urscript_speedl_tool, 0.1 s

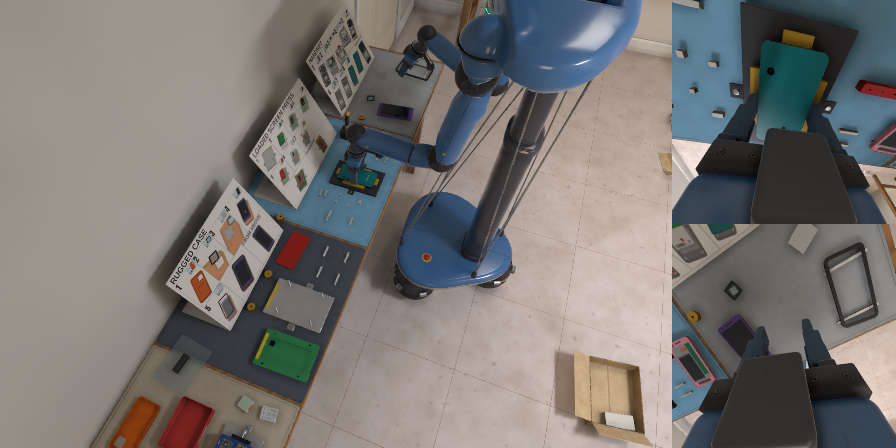R 243 1373 1611, -27 93 24, 65 -1 76, 50. L 25 1483 1143, 1 100 -2, 37 2 93, 71. Base. Camera 1518, -3 85 52, 100 4 0

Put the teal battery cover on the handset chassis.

speedl(in_tool([0.000, 0.000, 0.000, 0.00, 0.00, 0.00]), a=5) # right
rq_move(121) # right
speedl(in_tool([0.000, 0.000, 0.000, 0.00, 0.00, 0.00]), a=5) # left
rq_move(22) # left
set_base([0.000, 0.000, 0.00])
